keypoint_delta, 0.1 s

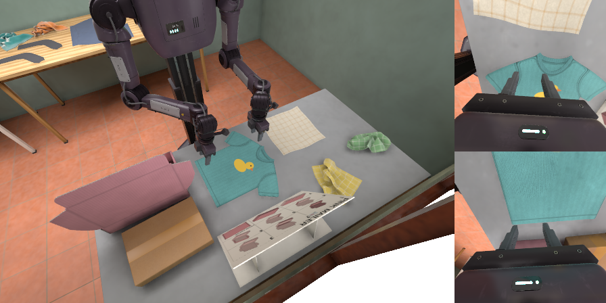R -137 792 510, -16 98 -8, 46 0 -89, 52. L 108 791 634, 0 100 0, 46 0 -89, 48. Base. Camera 885, -4 83 56, 100 4 0

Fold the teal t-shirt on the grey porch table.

R500505500 L500506500
